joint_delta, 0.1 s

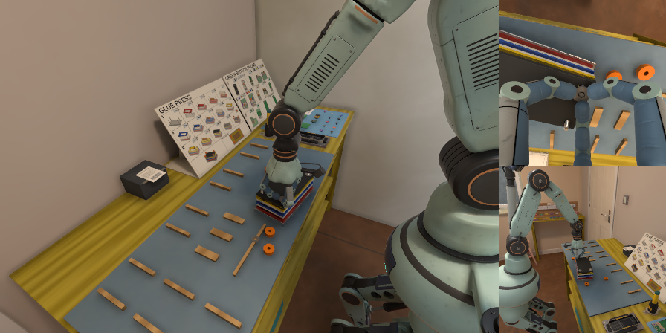R joints -10 12 127 -3 31 -59, 347 61 98, 1 0 -100, 33 94 0, 15, tips 0 -17 132, 13 7 133, -13 7 133. Torso joints 243. Base. Camera 160 536 575, 43 -70 -58, -87 -49 -5

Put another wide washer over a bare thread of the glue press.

R500502501500497500485t500503498i496498497m505497497
